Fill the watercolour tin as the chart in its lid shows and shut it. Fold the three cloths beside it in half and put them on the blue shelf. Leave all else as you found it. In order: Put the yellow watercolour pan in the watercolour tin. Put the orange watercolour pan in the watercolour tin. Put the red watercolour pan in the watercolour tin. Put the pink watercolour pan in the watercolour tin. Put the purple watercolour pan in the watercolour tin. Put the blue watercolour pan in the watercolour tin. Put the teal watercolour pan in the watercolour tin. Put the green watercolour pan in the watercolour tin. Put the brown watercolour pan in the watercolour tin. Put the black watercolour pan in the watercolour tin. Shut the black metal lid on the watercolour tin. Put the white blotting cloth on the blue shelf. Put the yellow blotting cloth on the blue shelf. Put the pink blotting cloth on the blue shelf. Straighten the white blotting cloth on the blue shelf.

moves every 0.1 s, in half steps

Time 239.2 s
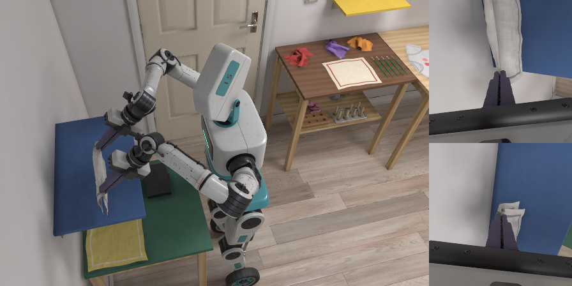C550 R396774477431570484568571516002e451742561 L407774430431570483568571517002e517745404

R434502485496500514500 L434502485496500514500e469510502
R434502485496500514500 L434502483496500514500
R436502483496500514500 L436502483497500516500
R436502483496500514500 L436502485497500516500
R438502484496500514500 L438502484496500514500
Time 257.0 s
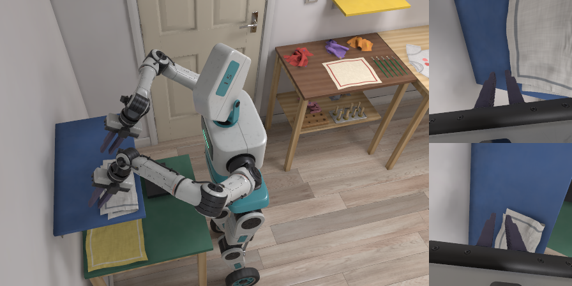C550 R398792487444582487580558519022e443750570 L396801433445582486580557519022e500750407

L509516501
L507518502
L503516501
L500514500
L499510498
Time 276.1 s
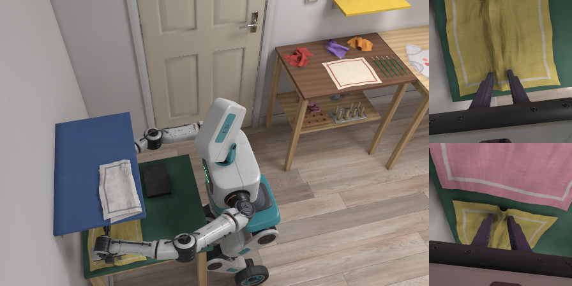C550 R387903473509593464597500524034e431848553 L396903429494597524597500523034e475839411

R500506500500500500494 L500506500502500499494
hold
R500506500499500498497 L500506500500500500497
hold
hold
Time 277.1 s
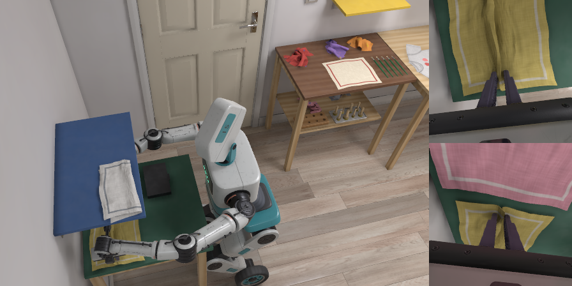C550 R387903473509593464597500524017e431848552 L396903429493597525597501523017e476839410

R500506500500500500494 L499506498501500497494
Le499496503
R500506500500502500497 L499506498500498500497
hold
R501506502501500497503
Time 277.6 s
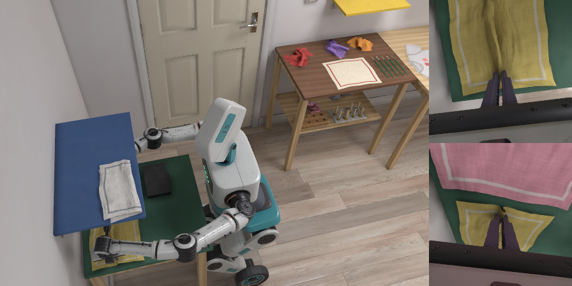C550 R387903473508593463597501523007e431848553 L396903429494597525597500524007e476839410

hold
hold
R501506502502500499497 L499506498500500500497
R501506502502500499497
R500506500500500500497
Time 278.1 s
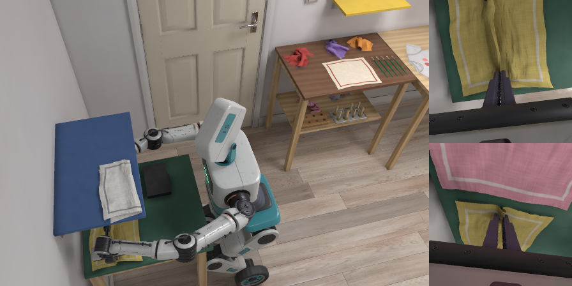C550 R387903473509593464597500524009e431848553 L396903429494596526597500524003e476839410

hold
R500506500502500499497
hold
hold
R501506502500500500504
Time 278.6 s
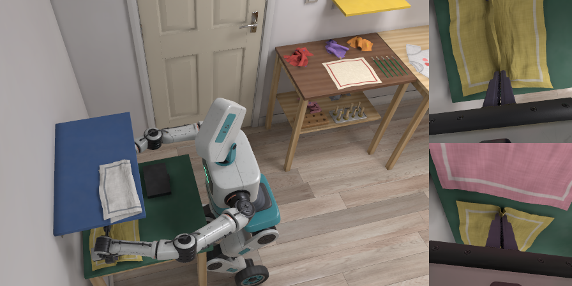C550 R387903473509593464597500524002e431848553 L396903429494596526597500524003e476839410

hold
R500506500
hold
hold
R500500500501500502500 L501500496497500503500
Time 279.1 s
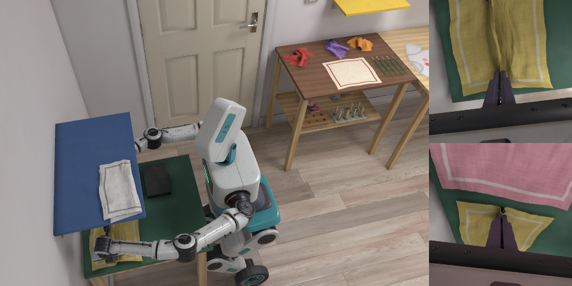C550 R387903473508593463597501524002e431848553 L396903429494596526597500524003e476839410

R501492502499500509500 L503494495496500508500
R503480501497500516500 L504484494496500514497
R503470501495500518500 L506472498495500518500e543472470
R505466503496500520500 L508468499493500519500
R506468504496500520500 L511470501493500519504
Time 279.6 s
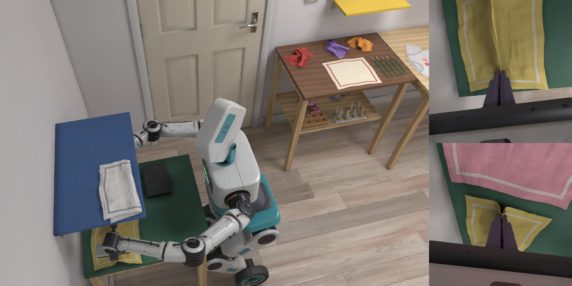C550 R387897473495592461596515523002e429844564 L398897429481596521596514523002e485833403

R509470503495500523500 L513472502495500523500
R516472503493500525500 L516472503495500525500
R518472505494500527500e505466549 L518472503494500527500
R518472505494500527500e508468544 L518472505494500527500
R518474505493500525500e510470537 L518472505493500525500
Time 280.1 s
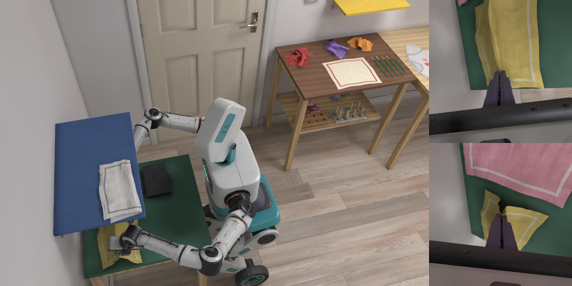C550 R391889474473585456589539522002e430836576 L402890430458589516590538522002e501830394

R521474506493498525500 L520472504493500525500
R528468508495498523500 L525468507493500525500
R537466509496500520500 L534466508495500523500
R541464510496500520500 L541464510496500520500
R545462511495500518500 L545462511495500518500
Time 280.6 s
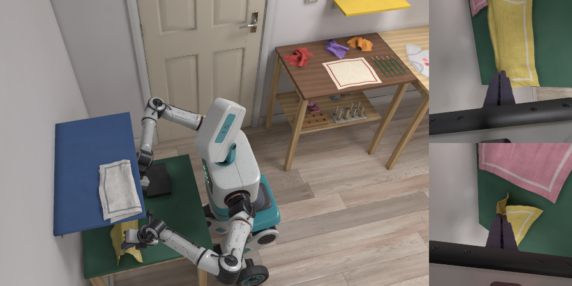C550 R400880476456575451578559519002e433828585 L410881432439578511579559519002e517833388

R548462512497500518500 L550462511495500516500e556510486
R549464514497500516500 L550462513497500516500
R552466513498500507500 L552466513498500507500
R555470514501500496500 L554470512499500498500
R557472515505500488500 L557472513503502489500
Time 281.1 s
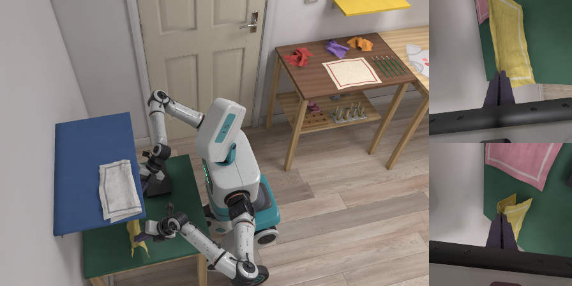C550 R414870480449569449573566518002e437820589 L425870435431572509572567518002e530836385

R557474515505500484500 L559472515503500482500
R559474515505500482500 L559474515504500480500
R559474515506500479500 L559474515504500480500
R559476515507500477500e515480500 L559474515505500477500e507478508
R557476513507500475500 L559476515506500473500e501470510
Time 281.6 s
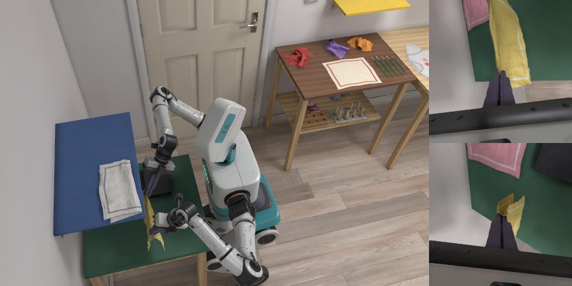C550 R431863484463580453583551521002e441815589 L441863439445582513583552520002e533833386

R557474513507500475500 L559476513508500472500e497472511
R555476514507500475500 L554476512506500473500e490480507
R545480511506500479500 L545480511505500477500e485488505
R532486509503500484500 L532486509503500484500e489492504
R516494505503500491500 L518492503501500491500
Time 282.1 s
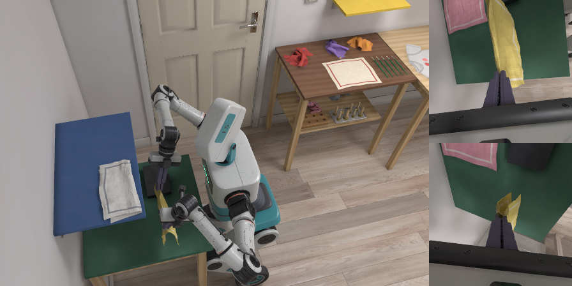C550 R444857487480588457592532523002e442813588 L455857443464591518592532522002e531829387

R505498503 L504498501
hold
hold
L500500500
hold
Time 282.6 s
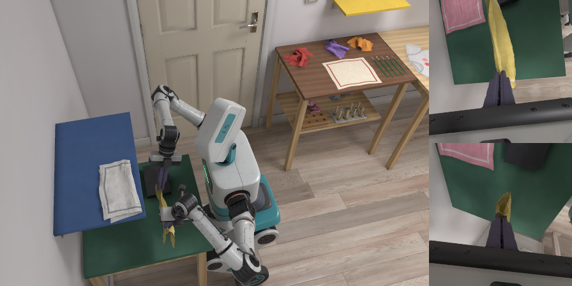C550 R445857487481589457592531523002e442813588 L455857443465592518592531523002e530828388

hold
hold
hold
hold
hold
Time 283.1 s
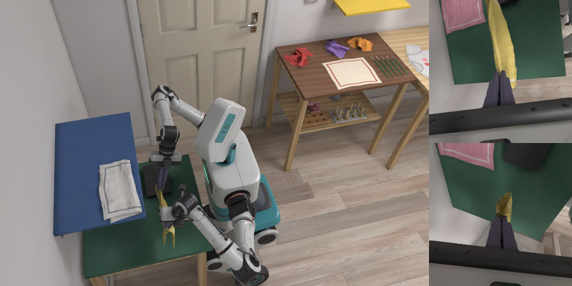C550 R445857487481588457592531523002e442813588 L455857443465592518592531523002e530828388

hold
hold
hold
hold
hold
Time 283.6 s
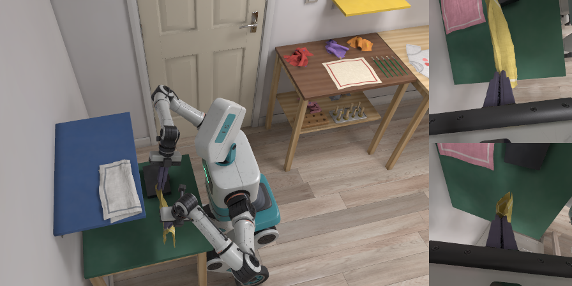C550 R444857487481588457592531523002e442813588 L455857443465592518592531523002e530828388

hold
hold
hold
hold
hold
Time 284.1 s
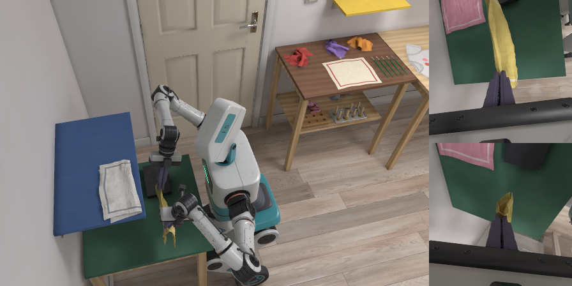C550 R444857487481588457592531523002e442813588 L455857443465592518592531523002e530828388

hold
hold
R500494500e498496501 L500494500e500494500
R500486500e498486501 L500486500e500486500
R500476500e500476500 L500476500e500476500
R500468500e500466500 L500468500e500468500
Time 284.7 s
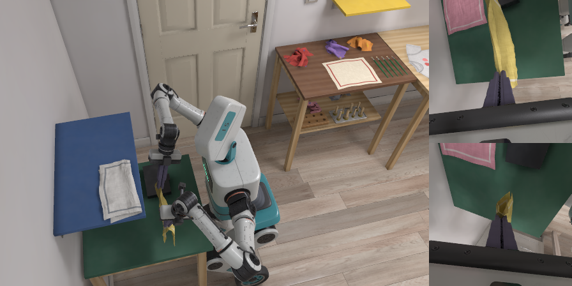C550 R444853487481588457592531523002e442810588 L455853443465592518592531523002e530825388

R500458500e500460500 L502458499e500460500
R500450500e502456499 L502452499e498456501
R500450500e502456499 L500450500e499454503
R500456500e501460502 L499456498e498456501
R500462500e499460503 L499460498e500460500
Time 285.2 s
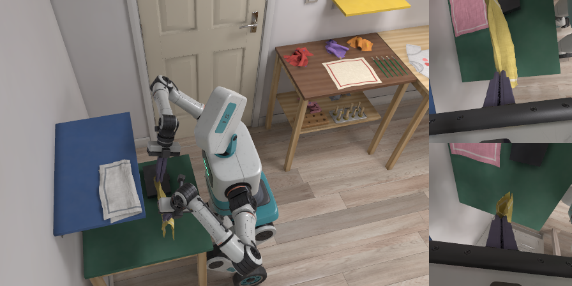C550 R445840487481588457592531523002e443798588 L455840443465592518592531523002e530813388

R500458500e501460502 L500458500e500458500
R500460500e501460502 L500460500e500460500
R500462500e499462503 L500464500e500462500
R500462500e499462503 L500462500e500460500
R500462500e499460503 L500460500e500460500
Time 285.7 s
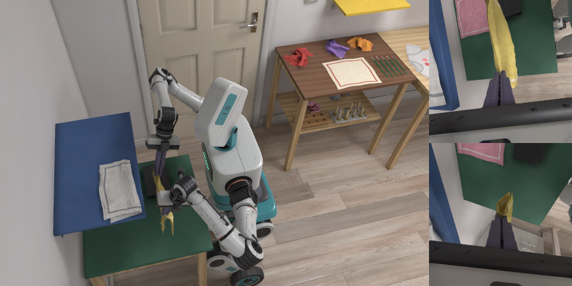C550 R444829487481588457592531523002e443787588 L455829443465592518592531523002e530802388

R501460502e501460502 L500458500e500458500
R500460500e501460502 L500462500e500460500
R500458500e500460500 L500460500e498460501
R500460500e498460501 L499462498e500462500
R500460500e499460503 L499460498e500460500
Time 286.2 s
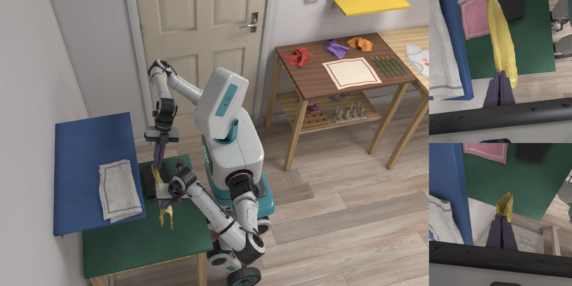C550 R445818487481588457592531523002e443776588 L455818443465592518592531523002e530791388

R500460500e501460502 L500460500e500460500
R498460501e501462502 L500460500e500460500
R500462500e501462502 L500460500e500460500
R500464500e499462503 L500462500e500462500
R501464502e499462503 L500464500e500462500
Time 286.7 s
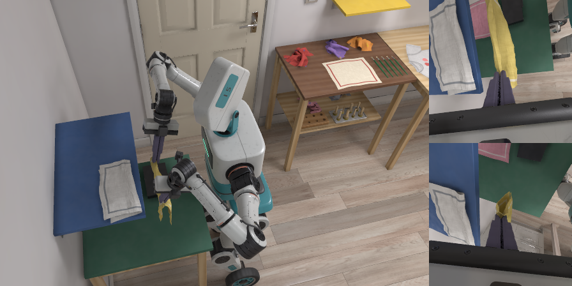C550 R444807487481588457592531523002e443765588 L455807443465592518592531523002e530780388

R500462500e499462503 L500462500e500462500
R500460500e500462500 L500460500e500460500
R500462500e500462500 L502462499e500462500
R500468500e499464503 L500468500e501464497
R500478500e497468503 L500478500e503470497
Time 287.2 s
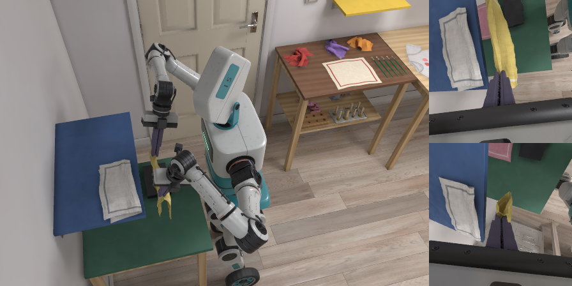C550 R444797487481588457592531523002e443754588 L455797443465592518592531523002e530770388

R500488500e499480503 L500488500e501482497
hold
R500498500
hold
hold
hold
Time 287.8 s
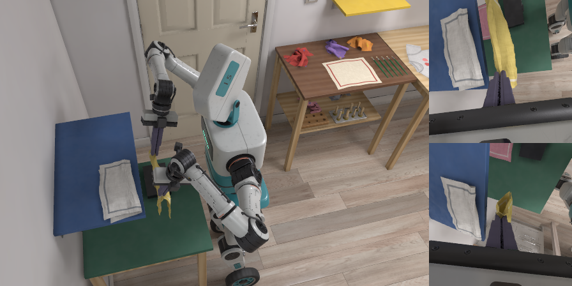C550 R444796487481589457592531523002e442752588 L455796443465592518592531523002e530768388

R496484501 L497484499
R492466501499500503500 L493466498
R487450500 L487448500499500503500
R485438500497500505500 L485438499497500505500
R480432498498500507500 L480434498498500507500e489466518
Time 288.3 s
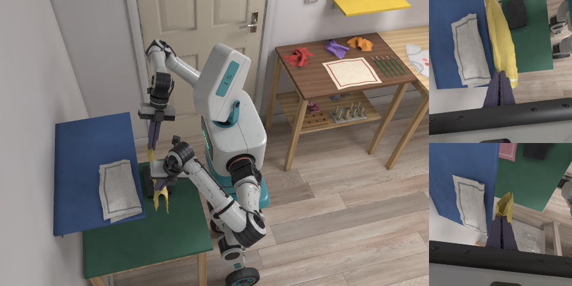C550 R442786487479588456592533523002e444749587 L453786443463591517592533522002e527763390

R473434496499500509500 L473434496499500509500e490466520
R462440493496500514500 L462440491498500513500e487472517
R452446488495502516500 L452446488495500516500e486478515
R445454486495502518500 L445456486495500518500e487484512
R441464485496500520500 L441464485496500520500
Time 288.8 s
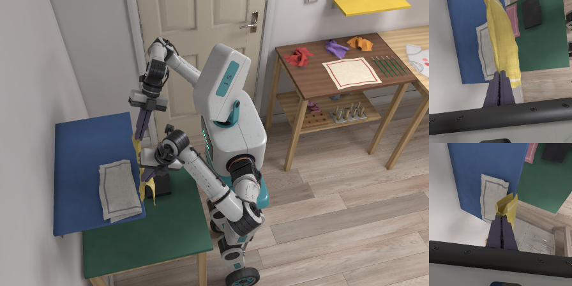C550 R431770485469583454587545521002e447745584 L442770441452587515587544521002e524755395

R434480483494500521500 L434480483494500521500
R427494483494500521500 L429494481494498521500
R425500482494500521500 L427500481496498520500
R427500481494500521500 L427500481496500520500e489506497
R429500483496500520500 L427500481494500521500e489504499
